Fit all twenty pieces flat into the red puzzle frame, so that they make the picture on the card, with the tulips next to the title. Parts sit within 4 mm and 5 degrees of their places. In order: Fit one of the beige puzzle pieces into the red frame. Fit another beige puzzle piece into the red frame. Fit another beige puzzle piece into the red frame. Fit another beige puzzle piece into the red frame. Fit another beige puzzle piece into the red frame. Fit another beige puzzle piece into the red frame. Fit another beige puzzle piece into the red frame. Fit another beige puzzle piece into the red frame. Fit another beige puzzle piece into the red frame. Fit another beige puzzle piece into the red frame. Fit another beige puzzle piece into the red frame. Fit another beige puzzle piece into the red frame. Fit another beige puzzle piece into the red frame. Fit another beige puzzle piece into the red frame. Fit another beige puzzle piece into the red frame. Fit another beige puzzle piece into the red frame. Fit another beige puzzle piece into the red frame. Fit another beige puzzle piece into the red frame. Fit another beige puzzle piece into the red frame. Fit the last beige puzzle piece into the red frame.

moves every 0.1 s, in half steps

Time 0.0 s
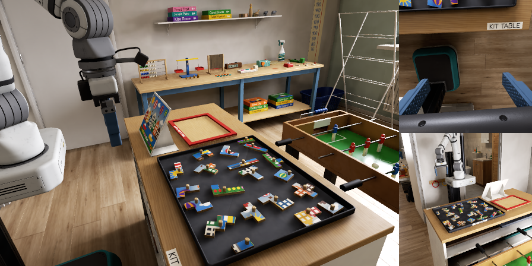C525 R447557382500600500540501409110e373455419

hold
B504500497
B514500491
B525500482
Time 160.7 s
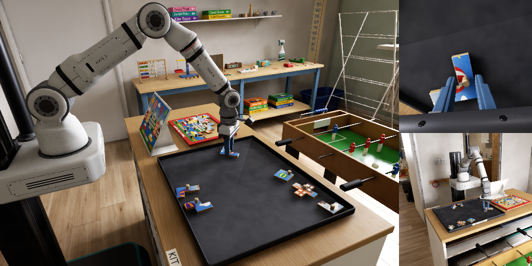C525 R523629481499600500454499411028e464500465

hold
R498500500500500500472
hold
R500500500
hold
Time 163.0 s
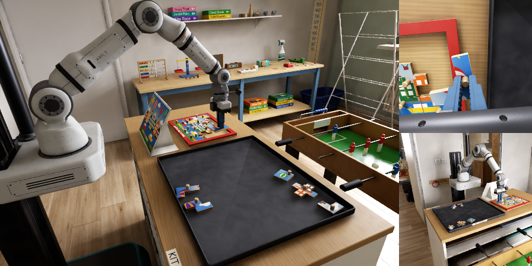C525 R517616519499600500546500411010e455497482

R484500607500424500500
R484498607500424500500
R484500607500422500500
R486500607502422500500
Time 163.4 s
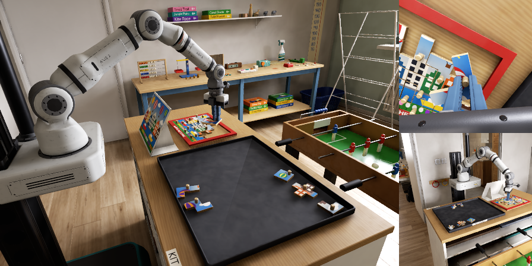C525 R514616541500600499586500448010e452503494

R486502607500422500500
R486504607500424500500
R484510603500426500500
R485514597502430500500
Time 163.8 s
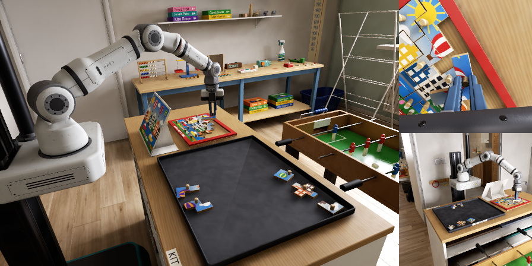C525 R510617562500600499600500499010e450514505

R489516580502442500500
R492516562500456500500
R495512537500472500500
R496508519500486500500
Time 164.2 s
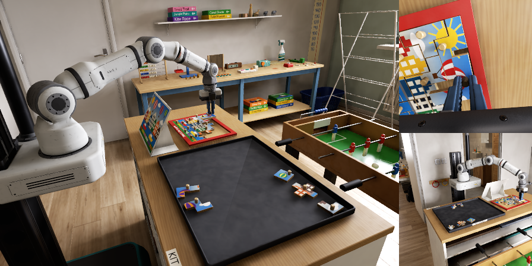C525 R509620573500600499596501527010e449526511

hold
hold
R500500500502500500500
hold
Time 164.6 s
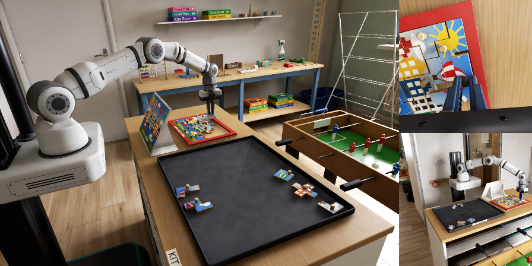C525 R509621573500600500596500528010e449526512

R500498500500500500500
hold
R500500500
hold
R500502498
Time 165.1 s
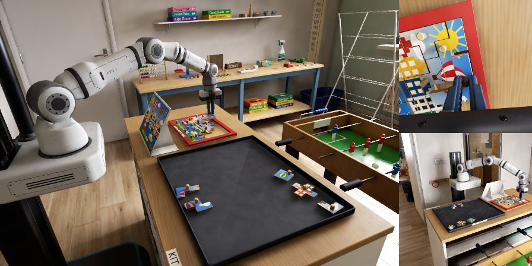C525 R509621573500600499596501528010e449527512

R502506498
R502510498
R500512500
R500510500
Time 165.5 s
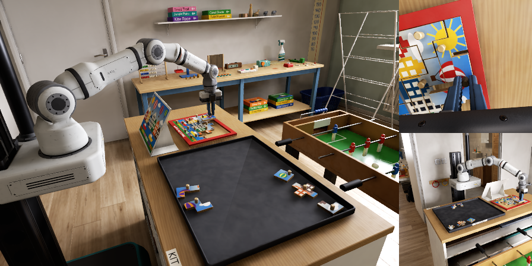C525 R509622573500600499596501528010e449528512

R500510500
R500512500
R498514500
R498512500
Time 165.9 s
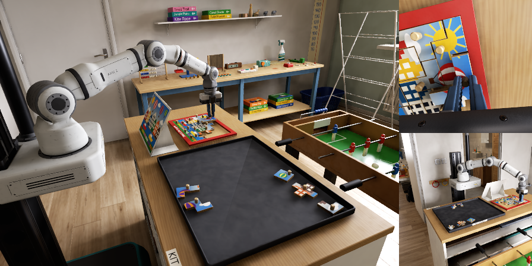C525 R509625573500600499596501528010e449529512

R500508498
R500506498
R500506500
R500506500
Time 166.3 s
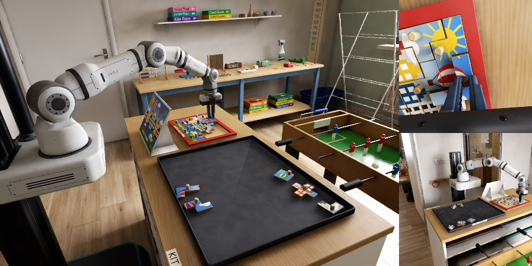C525 R509626573500600499596501528010e449530512

R500506500
R500506500
R500506500
R500506500
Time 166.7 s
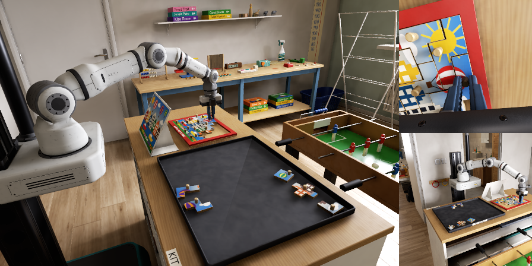C525 R509628573500600499596501528010e450531512

hold
hold
R500502500500500500510
R500502500500500500509
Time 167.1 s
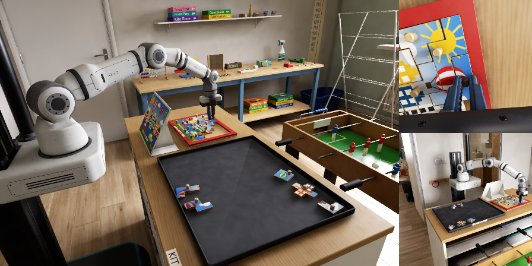C525 R509628573500600499596500528015e450532512

hold
hold
hold
R498494500
R498486500
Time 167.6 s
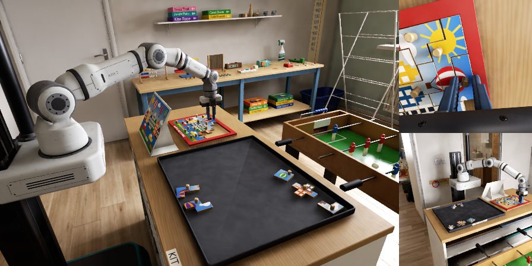C525 R509628573500600499596500528019e450532513

R500476498
R500468498
R498464488
R495462474500502500509
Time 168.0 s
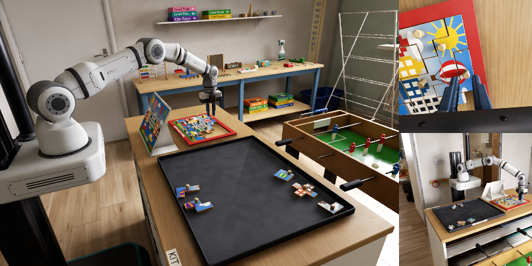C525 R509622572500600499596500528019e449527512

R493466444500506500500
R491474416500508500500
R487486389498510500500
R483494371498512500500
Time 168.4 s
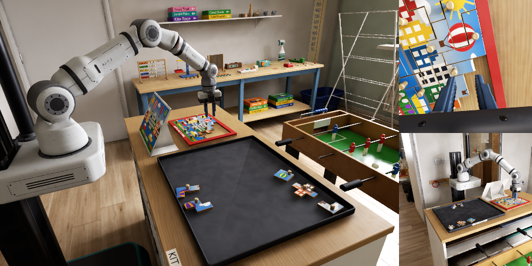C525 R507618557500600499597500523028e448510504

R481498361500514502500
R481498357500514502500
R481500357500514500500
R481500357498514500500
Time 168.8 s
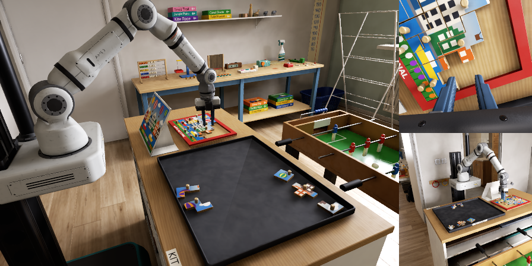C525 R503618525500600500599500512028e448495490

R481500357498514500500
R483500357498514500500
R483500357500514500500
R483498359500512500500
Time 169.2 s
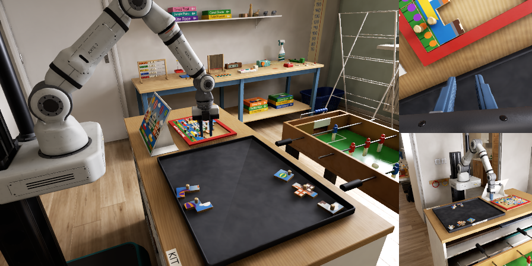C525 R500618496500600500600500502028e449485475

R481498357498512502500
R481500357498514502500
R481500357498514500500
R483500357498514500500
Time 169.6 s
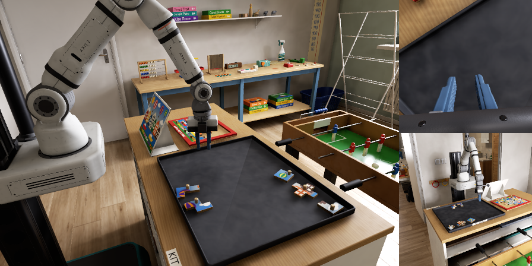C525 R497617471499600500600501494028e449480459

R481500359498514500500
R483500357500514500500
R483502357500514500500
R483506357498514500500
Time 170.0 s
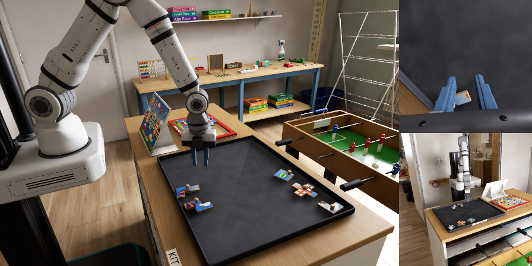C525 R493618439499600501599501483028e448477442

R483510361498512500500
R484514365498512500500
R486518383498510500500
R490518409498508500500
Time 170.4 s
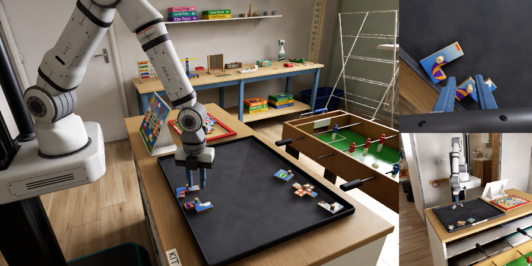C525 R490621414499600501597501475028e448479426

R494514442498506500500
R498512468
R498508486
hold
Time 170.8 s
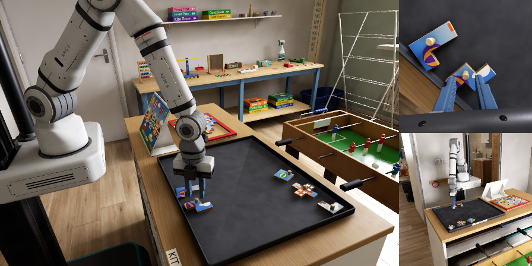C525 R489623407499600500596501473028e449481420

hold
R502506502
R502516500
R502524500
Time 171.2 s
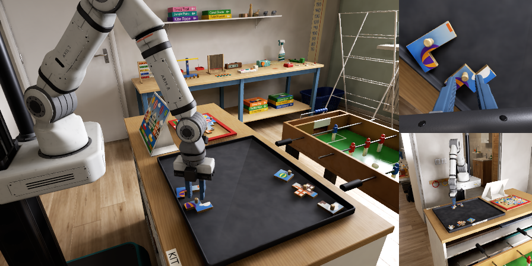C525 R489625407499600500596501473028e450482420

R500524500
R500518500
R500512500
R500508500
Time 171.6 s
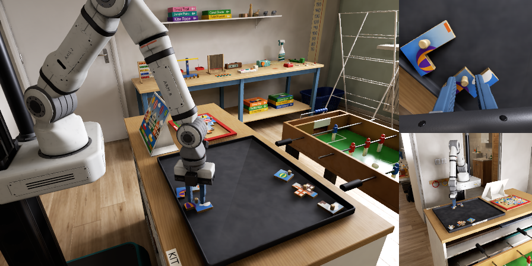C525 R489628407499600500596501473028e452485420

hold
hold
R500498500500500500472
hold
hold
